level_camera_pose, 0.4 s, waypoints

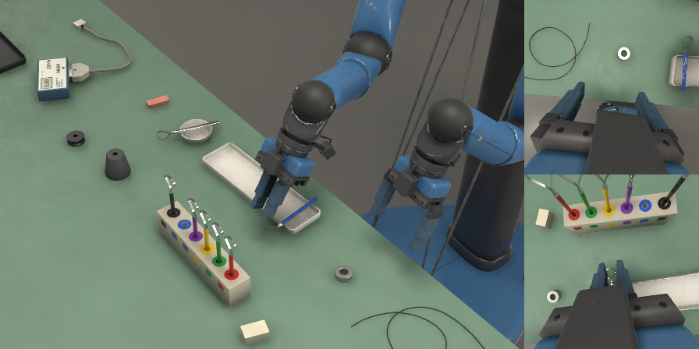R 0 1141 1128, -40 86 -32, -66 -2 75, 20. L 240 1131 1069, -33 92 -22, -56 0 83, 94. Camera 1227, 0 68 73, 100 0 0
R500785532460586468434498575020 L560783517467592478444500583094

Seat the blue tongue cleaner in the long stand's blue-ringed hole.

R512791540492600494431499572020
